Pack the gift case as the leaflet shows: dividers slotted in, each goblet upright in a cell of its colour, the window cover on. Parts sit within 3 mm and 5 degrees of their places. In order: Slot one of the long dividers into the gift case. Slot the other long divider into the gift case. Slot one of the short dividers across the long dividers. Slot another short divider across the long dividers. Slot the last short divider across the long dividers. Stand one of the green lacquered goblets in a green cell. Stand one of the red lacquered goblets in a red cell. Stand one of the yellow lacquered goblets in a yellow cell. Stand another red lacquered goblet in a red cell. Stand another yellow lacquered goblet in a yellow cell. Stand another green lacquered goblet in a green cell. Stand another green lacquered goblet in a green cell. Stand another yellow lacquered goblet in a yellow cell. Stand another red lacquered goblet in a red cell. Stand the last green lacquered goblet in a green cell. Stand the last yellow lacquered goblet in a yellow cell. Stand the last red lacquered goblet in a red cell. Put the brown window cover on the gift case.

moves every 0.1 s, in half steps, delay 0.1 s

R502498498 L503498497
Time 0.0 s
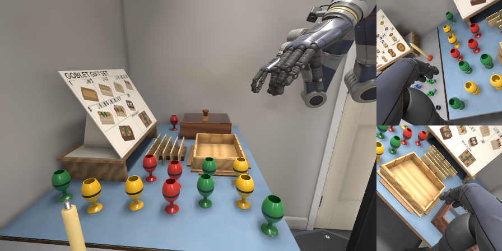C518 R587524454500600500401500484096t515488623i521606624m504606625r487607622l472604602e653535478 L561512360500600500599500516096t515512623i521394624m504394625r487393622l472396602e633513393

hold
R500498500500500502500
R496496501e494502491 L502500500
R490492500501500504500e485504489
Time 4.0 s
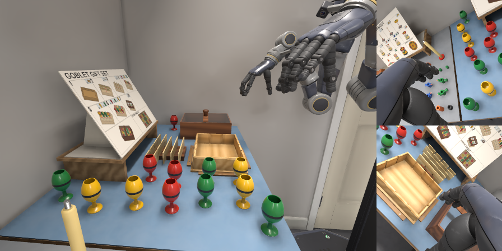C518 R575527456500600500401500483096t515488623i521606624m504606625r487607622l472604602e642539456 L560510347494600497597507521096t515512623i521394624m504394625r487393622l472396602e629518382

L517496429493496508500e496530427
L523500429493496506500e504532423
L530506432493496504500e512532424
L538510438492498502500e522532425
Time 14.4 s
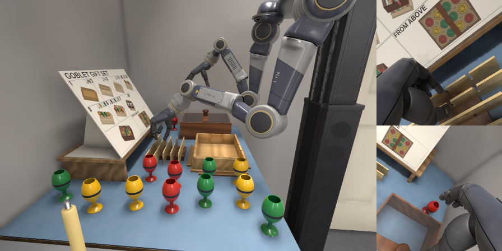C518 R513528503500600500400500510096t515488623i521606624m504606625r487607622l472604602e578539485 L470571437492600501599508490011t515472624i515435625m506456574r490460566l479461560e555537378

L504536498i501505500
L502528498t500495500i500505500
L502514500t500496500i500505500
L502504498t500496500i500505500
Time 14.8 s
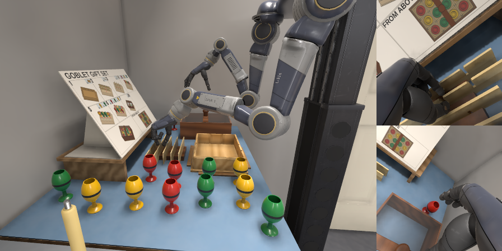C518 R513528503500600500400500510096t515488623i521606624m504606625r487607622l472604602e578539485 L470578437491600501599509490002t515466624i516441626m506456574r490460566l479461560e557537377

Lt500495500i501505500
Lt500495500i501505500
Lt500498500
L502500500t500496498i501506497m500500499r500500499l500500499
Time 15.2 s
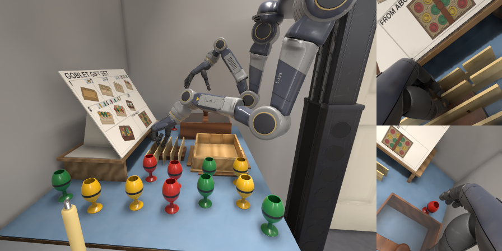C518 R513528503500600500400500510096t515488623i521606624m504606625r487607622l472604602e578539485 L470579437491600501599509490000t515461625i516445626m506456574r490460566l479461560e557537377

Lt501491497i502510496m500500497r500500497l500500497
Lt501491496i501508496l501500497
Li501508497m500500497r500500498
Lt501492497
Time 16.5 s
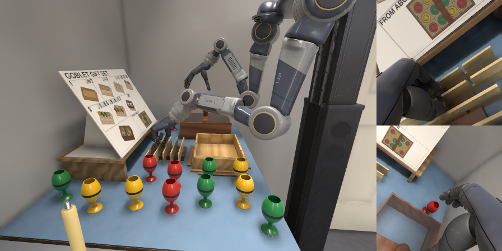C518 R513528503500600500400500510096t515488623i521606624m504606625r487607622l472604602e578539485 L470579437491600501599509490000t515461624i517446625m506456570r490460563l479461557e557537377

L502466498
L506448497
L512440499
L526438497
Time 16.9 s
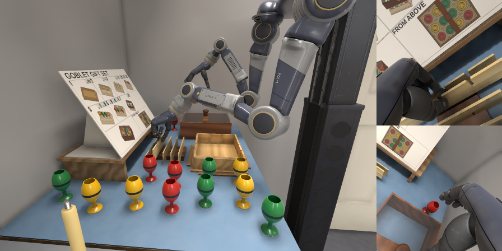C518 R513528503500600500400500510096t515488623i521606624m504606625r487607622l472604602e578539485 L471571437491600502599509490000t515461624i517446625m506456570r490460563l479461557e556537377

L544444496500498498500
L567456491
L585466489498496498500
L591472489
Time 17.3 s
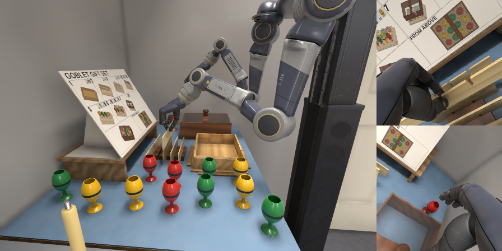C518 R513528503500600500400500510096t515488623i521606624m504606625r487607622l472604602e578539485 L482560436491600501599509491000t515461624i517446625m506456570r490460563l479461557e560538377

L594474491500496500500
L594474491500496498500
L594474491500496498500
L591478489
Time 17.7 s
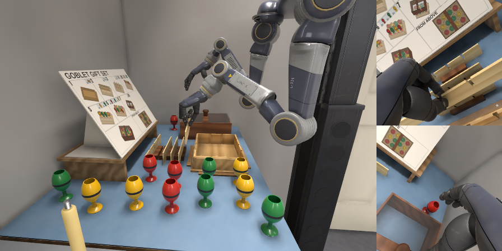C518 R513527503500600500400500510096t515488623i521606624m504606625r487607622l472604602e578539485 L502554434492600501600508494000t515461624i517446625m506456570r490460563l479461557e571540373

L589482489500498498500
L576498492
L558518494498498498500
L536536496
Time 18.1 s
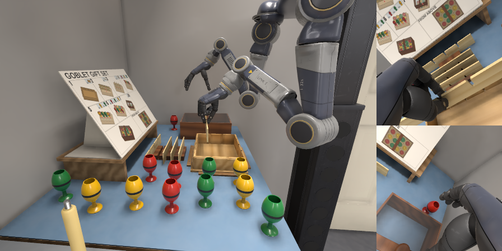C518 R513527503500600500400500510096t515488623i521606624m504606625r487607622l472604602e578539485 L519552432493600501600507496000t515461624i517446625m506456570r490460563l479461557e581540369

L518544498500498500500
L506530497
hold
hold
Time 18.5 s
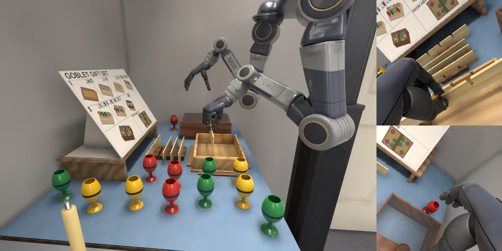C518 R513528503500600500400500510096t515488623i521606624m504606625r487607622l472604602e578539485 L523559431493600500600507497000t515461624i517446625m506456570r490460563l479461557e587539365

L502498500
L502500500
L502506502498504500500
L502514502494506503500
L502518502492506505500
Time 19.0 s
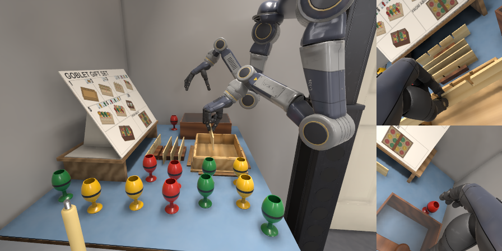C518 R513528503500600500400500510096t515488623i521606624m504606625r487607622l472604602e578539485 L523560432493600500600507496000t515461624i517446625m506456570r490460563l479461557e587539365

L502518502492506505500
L502518500
L502516500
L502510500
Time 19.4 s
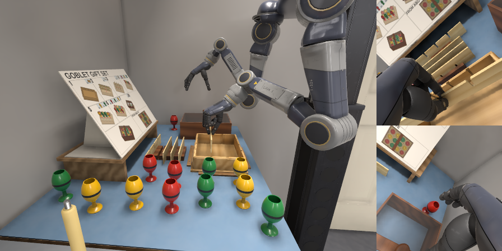C518 R513528503500600500400500510096t515488623i521606624m504606625r487607622l472604602e578539485 L523564432490599495599510492000t515461624i517446625m506456570r490460563l479461557e588539364

L502506502
L502508498506500499500
L502510496510500499500
L501506494
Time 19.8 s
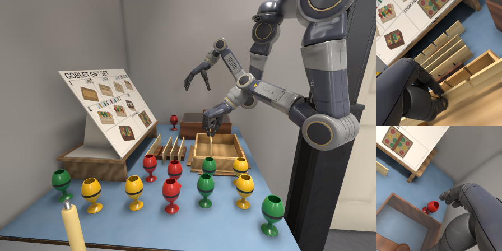C518 R513528503500600500400500510096t515488623i521606624m504606625r487607622l472604602e578539485 L522566432490599497599509492000t515461624i517446625m506456570r490460563l479461557e590538364

L502502496
hold
hold
L502506500500500502500e510498501
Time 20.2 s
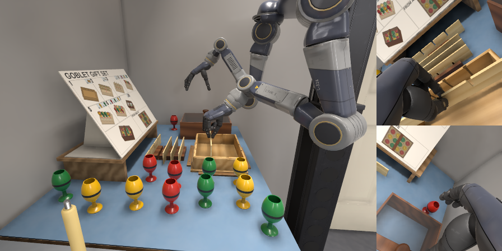C518 R513528503500600500400500510096t515488623i521606624m504606625r487607622l472604602e578539485 L523567432491600500599509492000t515461624i517446625m506456570r490460563l479461557e592538363

L502512498
L504524498500498502500
L502534498
L502538500
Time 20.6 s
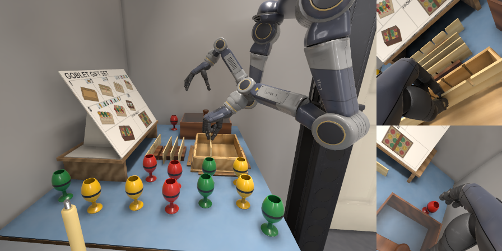C518 R513527503500600500400500510096t515488623i521606624m504606625r487607622l472604602e578539485 L523570431490599500599510493000t515461624i517446625m506456570r490460563l479461557e594537363

L502536500
L502526498
L502514498
L502506500
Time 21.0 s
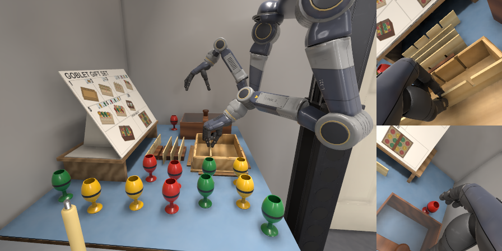C518 R513528503500600500400500510096t515488623i521606624m504606625r487607622l472604602e578539485 L522578432489599500599511493000t515461624i517446625m506456570r490460563l479461557e596537362

L502502500
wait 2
Lt501496499i501504499
L502500500t500499500i500499500
L502498500t500501500i500499500
L502494500t500503500i499498500
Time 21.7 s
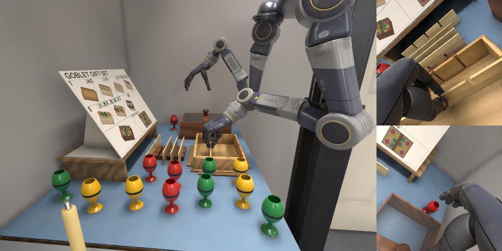C518 R513528503500600500400500510096t515488623i521606624m504606625r487607622l472604602e578539485 L522578432489599500599511493000t515461624i517446626m506456570r490460563l479461557e596537362

L502476498t500504500i499497500
L500458498t500508500i499492500m500500501r500500501l500500501
L494448501t500507500i499491500m500500502r500500502l500500502
L482448502500500502500t500505500m500500502
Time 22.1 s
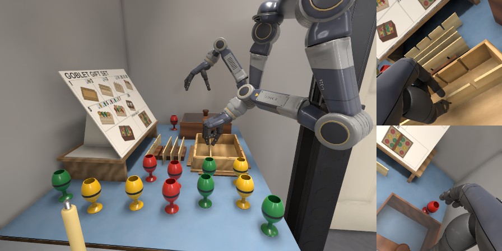C518 R513528503500600500400500510096t515488623i521606624m504606625r487607622l472604602e578539485 L522573431489599500599511493002t515466624i516442626m506456570r490460563l479461557e595537362

L456462504501502506500m500500502r500500502
L434478507501502508500t500501500m500500502l500500501
L416488506501500510500t500501500
L406494507501500512500
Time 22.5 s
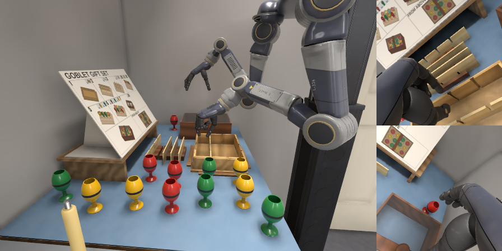C518 R513527503500600500400500510096t515488623i521606624m504606625r487607622l472604602e578539485 L513565433486599500599514492010t515471624i515435626m506456573r490460566l479461559e588539366

L404494508501502512500
L404494508503502512500
L404494508503502514500
L404494510501502514500
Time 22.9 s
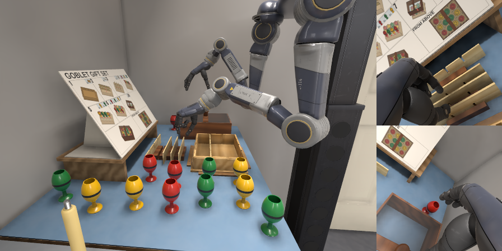C518 R513528503500600500400500510096t515488623i521606624m504606625r487607622l472604602e578539485 L492564435478598501597522492011t515471624i515435626m506456574r490460566l479461559e576540372

L404494510501502512500
L408496507503502512500
L428508505503500510500
L452522503503500508500
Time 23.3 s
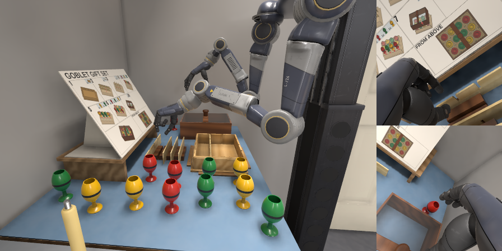C518 R513528503500600500400500510096t515488623i521606624m504606625r487607622l472604602e578539485 L470563437469595503595531490011t515471624i515435626m506456574r490460566l479461559e564539376

L476536502
L492540501
L502526500
hold
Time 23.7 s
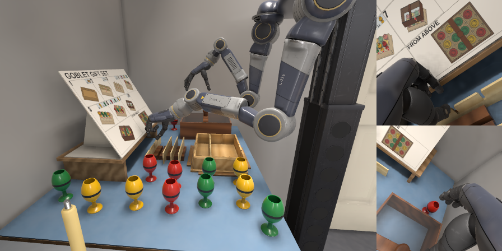C518 R513527503500600500400500510096t515488623i521606624m504606625r487607622l472604602e578539485 L463570438466594504594534491011t515471624i515435626m506456574r490460566l479461559e560538377

hold
L502500498
L502502498t500497500i500505500
L502516500t500496500i500506500
